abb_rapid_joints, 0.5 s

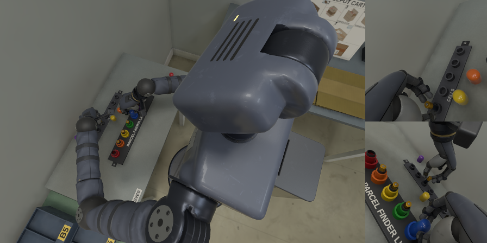R joints 15 20 -38 108 18 -70 13, 475 -60 930, 0 0 -100, 86 51 0, 18, tips 15 31 124, 24 64 125, 6 65 125, -10 40 61, -21 40 55. L joints 48 23 -69 77 37 -49 25, 604 48 913, 0 0 -100, -87 50 0, 22, tips 15 -29 124, 24 -65 125, 6 -65 125, -10 -40 66, -22 -39 59. Torso joints 854. Base. Camera 96 153 1777, 14 -31 -94, -90 -44 0
T_ROB_R: MoveAbsJ [14.9,20.2,-38.0,108.1,18.0,-69.9,13.1], vmax, fine, tool0;
T_ROB_R: g_MoveTo 18.2;
T_ROB_R: Set_thumb [15.2,31.3,123.9];
T_ROB_R: Set_index [24.0,64.4,125.3];
T_ROB_R: Set_middle [6.0,64.6,125.1];
T_ROB_R: Set_ring [-9.7,40.2,61.1];
T_ROB_R: Set_little [-21.1,39.9,55.2];
T_ROB_L: MoveAbsJ [48.2,22.6,-68.6,77.1,37.1,-49.4,25.4], vmax, fine, tool0;
T_ROB_L: g_MoveTo 21.6;
T_ROB_L: Set_thumb [14.6,-28.6,124.0];
T_ROB_L: Set_index [24.1,-65.4,125.4];
T_ROB_L: Set_middle [6.2,-65.1,124.9];
T_ROB_L: Set_ring [-9.5,-40.5,66.4];
T_ROB_L: Set_little [-21.7,-39.5,59.4];
Set_torso [854.5];
Set_base [0.0,0.0,0.0];

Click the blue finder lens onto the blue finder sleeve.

T_ROB_R: MoveAbsJ [15.3,20.2,-37.9,109.0,18.2,-71.1,13.3], vmax, fine, tool0;
T_ROB_R: g_MoveTo 3.7;
T_ROB_R: Set_thumb [16.1,43.3,120.3];
T_ROB_R: Set_index [22.7,56.8,123.3];
T_ROB_R: Set_middle [5.9,58.2,122.9];
T_ROB_R: Set_ring [-9.7,40.7,57.6];
T_ROB_R: Set_little [-21.1,40.5,52.9];
T_ROB_L: Set_thumb [14.6,-28.3,124.0];
T_ROB_L: Set_index [24.1,-65.9,125.4];
T_ROB_L: Set_middle [5.8,-65.7,124.9];
T_ROB_L: Set_ring [-9.5,-40.5,65.9];
T_ROB_L: Set_little [-21.6,-39.5,59.5];
